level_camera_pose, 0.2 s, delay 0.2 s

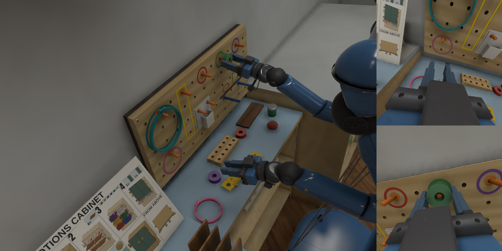R 73 602 1129, -79 -17 59, 60 0 80, 57. L 5 788 687, -86 24 45, 46 0 89, 25. Base. Camera 1016, -11 64 76, 99 17 0
R518651532421483559560500580057 L501697422414524545546500589025 B500500500

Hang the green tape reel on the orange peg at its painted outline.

R515652535421483559560500580069
